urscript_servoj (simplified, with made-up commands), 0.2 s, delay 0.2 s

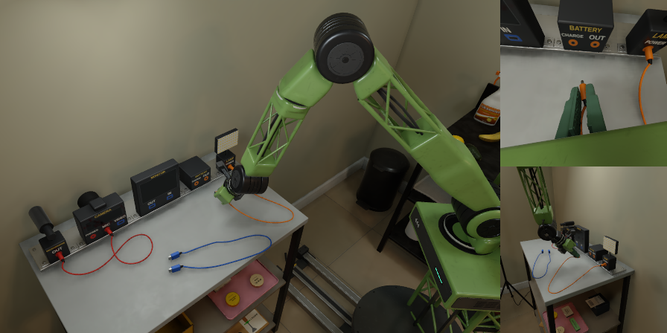R joints 3 45 118 67 -31 134, 862 -157 50, 42 -49 -76, -53 -81 23, 10. Torso joints 671. Base. Camera 798 797 1000, -3 -76 -65, -100 -2 7
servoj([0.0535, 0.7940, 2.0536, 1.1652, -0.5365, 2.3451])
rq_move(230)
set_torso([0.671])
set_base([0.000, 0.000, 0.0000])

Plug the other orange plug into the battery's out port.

servoj([0.0707, 0.8539, 2.0744, 0.9393, -0.8001, 2.7958])
rq_move(254)
